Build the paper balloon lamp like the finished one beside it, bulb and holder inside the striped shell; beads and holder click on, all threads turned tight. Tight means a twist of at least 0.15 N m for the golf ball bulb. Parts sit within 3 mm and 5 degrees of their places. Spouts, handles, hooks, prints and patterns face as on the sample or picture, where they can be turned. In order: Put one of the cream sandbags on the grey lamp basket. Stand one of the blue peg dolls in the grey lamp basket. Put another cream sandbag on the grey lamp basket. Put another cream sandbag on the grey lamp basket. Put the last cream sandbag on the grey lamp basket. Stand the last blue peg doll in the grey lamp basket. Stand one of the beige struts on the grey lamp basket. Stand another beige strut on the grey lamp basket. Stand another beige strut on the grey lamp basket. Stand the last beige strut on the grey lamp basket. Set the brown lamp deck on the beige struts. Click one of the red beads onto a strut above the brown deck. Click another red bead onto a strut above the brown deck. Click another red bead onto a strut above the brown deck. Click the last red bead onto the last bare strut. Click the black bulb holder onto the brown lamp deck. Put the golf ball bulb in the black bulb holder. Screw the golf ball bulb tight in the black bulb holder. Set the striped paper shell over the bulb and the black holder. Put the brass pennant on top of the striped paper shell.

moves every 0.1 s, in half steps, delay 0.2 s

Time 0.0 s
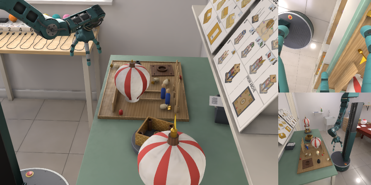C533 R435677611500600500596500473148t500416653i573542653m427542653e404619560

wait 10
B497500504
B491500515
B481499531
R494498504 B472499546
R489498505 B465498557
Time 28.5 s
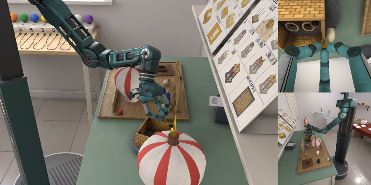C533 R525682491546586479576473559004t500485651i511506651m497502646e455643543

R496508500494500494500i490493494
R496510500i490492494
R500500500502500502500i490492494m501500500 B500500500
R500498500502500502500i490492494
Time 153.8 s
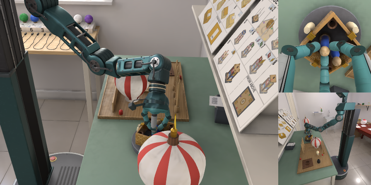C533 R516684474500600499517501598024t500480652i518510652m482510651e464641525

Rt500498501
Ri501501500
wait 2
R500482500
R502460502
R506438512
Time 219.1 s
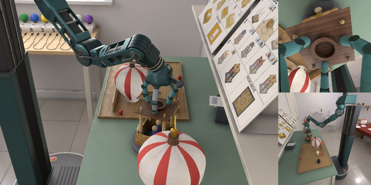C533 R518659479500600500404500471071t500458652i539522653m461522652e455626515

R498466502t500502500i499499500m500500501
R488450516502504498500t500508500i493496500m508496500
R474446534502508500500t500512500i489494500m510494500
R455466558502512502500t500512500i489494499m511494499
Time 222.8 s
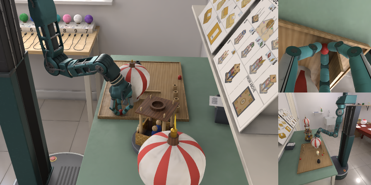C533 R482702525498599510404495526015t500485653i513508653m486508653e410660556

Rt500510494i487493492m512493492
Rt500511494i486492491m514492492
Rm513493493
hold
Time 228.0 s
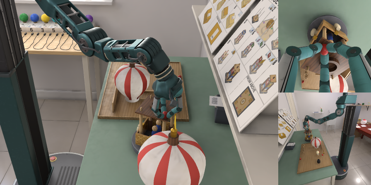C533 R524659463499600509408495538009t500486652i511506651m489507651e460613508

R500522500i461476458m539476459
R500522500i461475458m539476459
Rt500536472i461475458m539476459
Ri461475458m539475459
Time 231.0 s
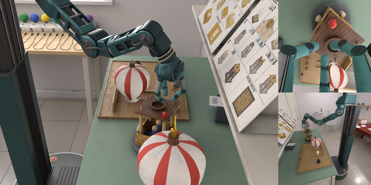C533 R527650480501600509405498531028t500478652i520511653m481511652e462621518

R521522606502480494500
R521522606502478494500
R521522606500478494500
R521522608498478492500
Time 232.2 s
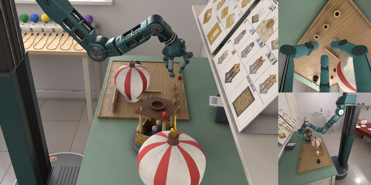C533 R542664551511599509402513482029t500477652i520512653m480511652e460639553

R523522606498480494500
R523522606498482494500
R521522606498484494500
R521528602498486494500
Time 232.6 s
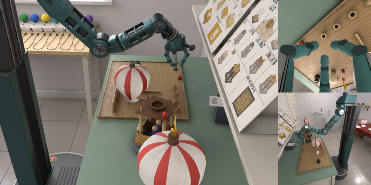C533 R547669574514599508407516467029t500477652i520512653m480511652e461638563

R523536596498486494500
R521548580500490496500
R517556556500496498500
R514552532
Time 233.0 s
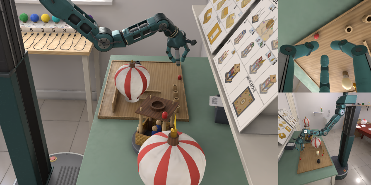C533 R551674593516598508411518458029t500477652i520512653m480511652e462636570

R510540514
R506524504
hold
hold
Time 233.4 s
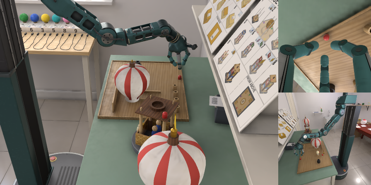C533 R554686602517598508412519456029t500477652i520512653m480511652e465632575

hold
hold
R500506498
R500520498e498520500
R498534500e498538500
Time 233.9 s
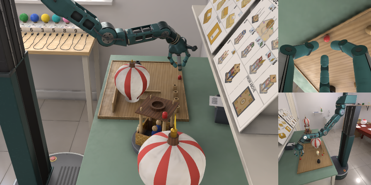C533 R554686602517598508412519456029t500477652i520512653m480511652e465632574

R500538500e498544500
R502532500e500536500
R500518500
hold
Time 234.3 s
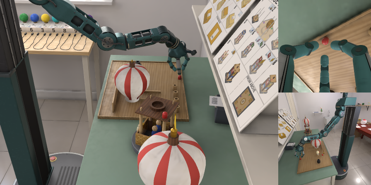C533 R554694602517598508412519456029t500477652i520512653m480511652e465641574

hold
hold
hold
R502510500i499499500m501500500
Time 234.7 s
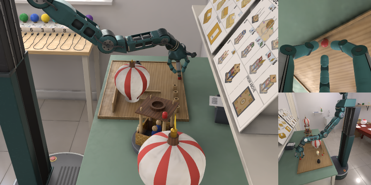C533 R554695602517598508412519456029t500477652i520512653m480511652e465641574

R504520502t500501500i497498499m503498499
R506524502t500505498i492496497m507496497
R506526502t500501500i498499499m501499499
R504522502t500504499i494497498m505497498
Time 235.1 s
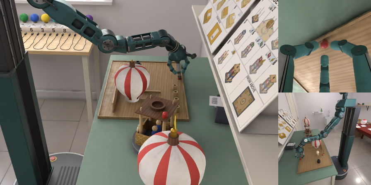C533 R555698602517598508412519456026t500478652i518511652m482511652e466640575

R502516502t500498502i503502502m497502502
R502508502t500499501
R500502500
hold
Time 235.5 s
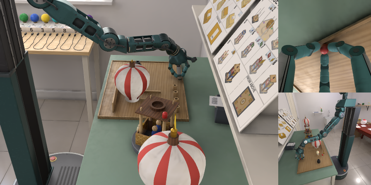C533 R556702603517598508412519456020t500480652i515509651m484509651e467638575

Rt500503500i498499500m502499500
Rt500505500i496498500m504498500
Rt500505500
Rt500505500i496498500m504498500
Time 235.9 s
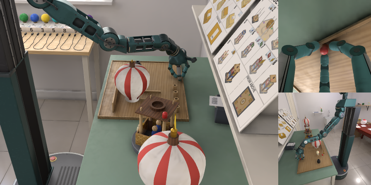C533 R556702603517598508412519456022t500480652i517510652m483510652e467639575

Rt500505500i496498500m504498500
R500502500t500501500i499500500m501500500
Rt500504498i494497497m506497497
Rt500508495i489494493m511494493
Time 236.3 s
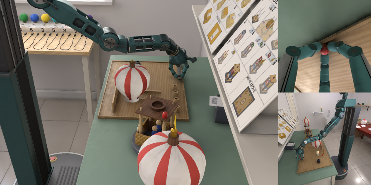C533 R556702603517598509412519456015t500484653i514508653m486508653e467638575

Rt500512494i486492492m514492492
Rt500510495
hold
hold
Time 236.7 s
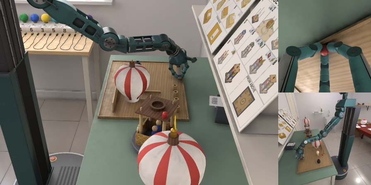C533 R556702603517598509412519456012t500486652i512507652m487508652e467638575

R500498500i488493493
R500486500e500486500
R500470500e500470500
R500456500e500460500
R500446500e498460500
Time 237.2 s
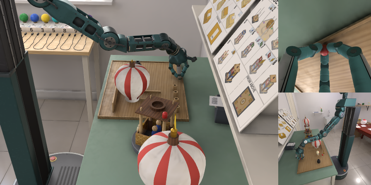C533 R556699603517598508412519456012t500486652i512507652m487507652e467635575

R500448500e498460500
R500458500e500458500
R500460500e500458500
R500458500e500458500
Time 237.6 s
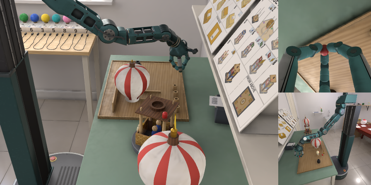C533 R556689603517598508412519456012t500486652i512507652m487507652e466629575

R500458500e500458500
R500462500e500458500
R500464500e500458500
R500472500e502458500
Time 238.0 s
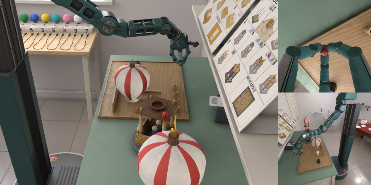C533 R556679603517598508412519456012t500486652i512507652m487507652e467617575

Re502474500
hold
hold
hold
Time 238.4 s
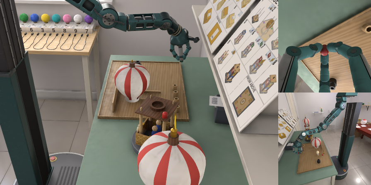C533 R556676603517598508412519456012t500486652i512507652m487507652e467612575

hold
R492494482
R484490462
R475486438
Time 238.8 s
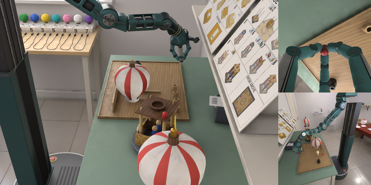C533 R555675602517598508412519456012t500486652i512507652m487507652e466613574

R469482420
R463478406
R461476402
R459478402
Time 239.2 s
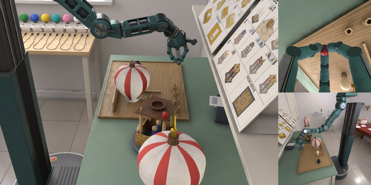C533 R550672588517598509412519456012t500486652i512507652m487507652e460620568

R461478402
R461478400
R461478400
R461478400
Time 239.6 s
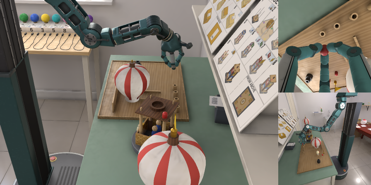C533 R540667563518598509412520456012t500486652i512507652m487507652e450628556

R459478400500502502500
R461476402
R461478402
R461478402500500502500
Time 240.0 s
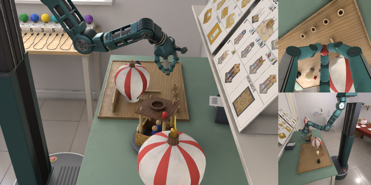C533 R531662541517598509412519457012t500486652i512507652m487507652e446630547

R461478402
R461478400
R461476400
R461476402
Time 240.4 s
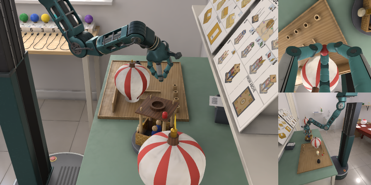C533 R523657523517598509412519457012t500486652i512507652m487507652e444629540

R461478402
R459478402
R461478402
R461480402
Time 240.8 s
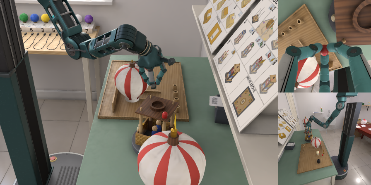C533 R513652498517598509412519457012t500486652i512507652m487507652e442625525

R463484404500500502500
R467500418i487494493
R475516438i487494493
R484526464i487494493
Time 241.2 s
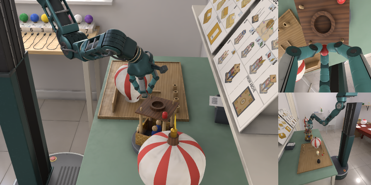C533 R505649478516598509412519457012t500486652i512507652m487507652e441618513

R494526486i487494493
R500518498i487494493
Ri487494493
Ri487494493
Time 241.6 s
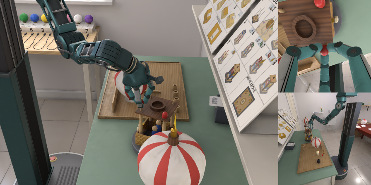C533 R503654473516598509412518457012t500486652i512507652m487507652e440617511

Ri487494493
Ri487494493
R500504502i487494493
R500508502500502502500i487494493
R500510502i487494493m513493492
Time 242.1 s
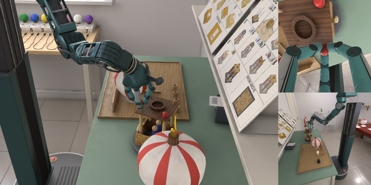C533 R503654473516598509412518457012t500486652i512507652m487507652e440617511

R500510500i487495493
R500512500i487495493
R500512500i487495493m513493493
R500510502i487495493
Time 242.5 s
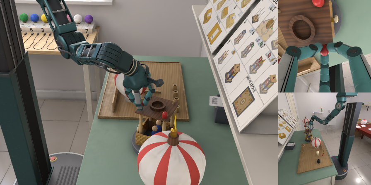C533 R503657473515598509411517458012t500486652i512507652m487507651e440617512

R502508500i487495493
R502506500i487495493
Ri487495493
Ri487495493
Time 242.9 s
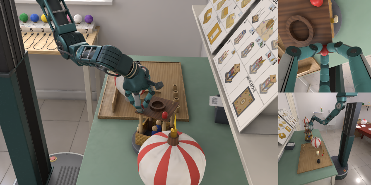C533 R503659473515598509411517458012t500486652i512507652m487507651e440618512

Ri487495493
Rt500507497i490496495m510494495
Rt500502499i497499498m503498498
Rt500499500i501500500m499500500
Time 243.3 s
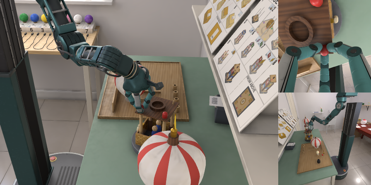C533 R503659473515598509411517458012t500486652i512507652m487507651e440618512

Rt500499500i501501500m499501500
Rt500498500i501501500m499501500
Rt500498500i502501500m498501500
Rt500497500i502501500m498501500
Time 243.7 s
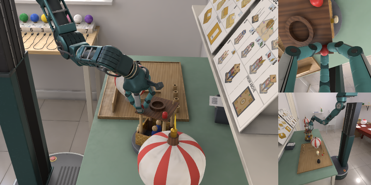C533 R503659473515598509411517458015t500484652i513508652m486508652e440618512

hold
Ri502501500
hold
R500498500
